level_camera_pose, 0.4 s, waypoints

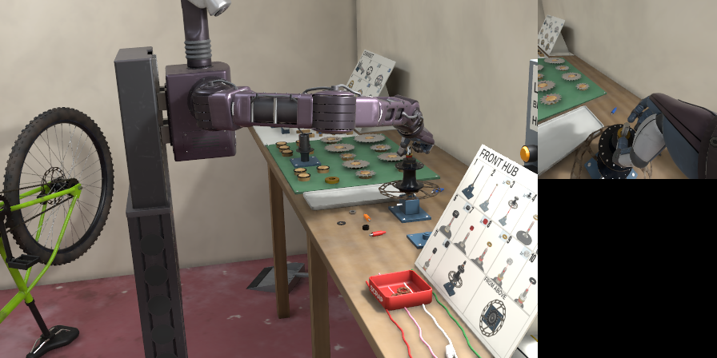R 335 505 1731, -20 88 42, 86 -5 51, 16, tips 14 19 91, 14 60 92, 6 37 61, -8 34 54, -18 32 48. Base. Camera 673, -2 30 95, 100 6 0
R584626683480588542586495551016t500500500i500500500m500500500r500500500l500500500 B500500500

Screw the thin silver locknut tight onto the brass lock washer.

R579619684481589541586495551016t501500500m500500501r500500501l500500501
